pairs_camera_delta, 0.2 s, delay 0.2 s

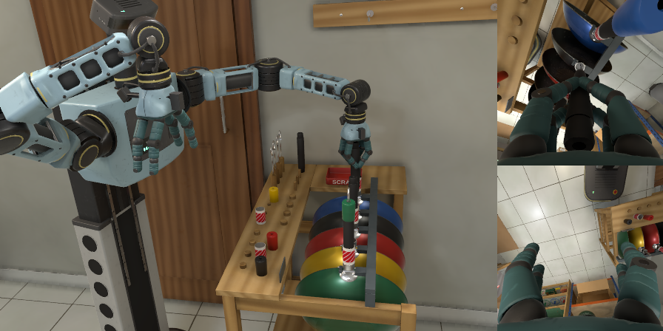R -158 -24 962, 8 91 40, 46 -39 80, 112, tips 19 -66 131, 19 66 131, -19 66 131, -19 -66 131. L 328 -11 1539, 8 91 40, 96 -19 22, 0, tips 19 4 131, 19 -7 131, -19 -6 130, -19 5 130. Base. Camera 847, -8 -91 -40

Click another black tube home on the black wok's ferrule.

R: position x=-1 y=+0 z=+0 thumb thumb_x=+0 thumb_y=+0 thumb_z=+0 index index_x=+0 index_y=+0 index_z=+0 middle middle_x=+0 middle_y=+0 middle_z=+0 ring ring_x=+0 ring_y=+0 ring_z=+0 | L: position x=+3 y=+39 z=+18 rotation rx=+0.1 ry=+0.0 rz=-0.2 grip=+1 thumb thumb_x=+0 thumb_y=-11 thumb_z=-5 index index_x=+0 index_y=+16 index_z=-8 middle middle_x=+0 middle_y=+13 middle_z=-7 ring ring_x=+0 ring_y=-14 ring_z=-7 | base forward=+0 left=+0 turn_left=+0.0
